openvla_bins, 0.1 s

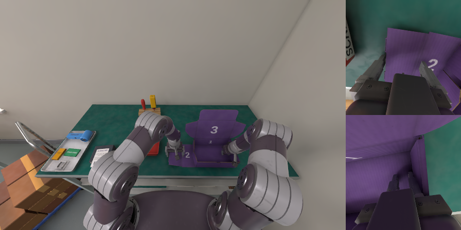R 364 262 796, 3 49 87, 100 -2 -2, 29. L 17 271 792, 5 71 70, 100 -3 -5, 94. Base. Head 1 44. Camera 761, 0 -72 -70

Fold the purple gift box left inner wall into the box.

128 128 128 128 128 128 81 129 125 125 128 128 128 255 128 128 128 128 128
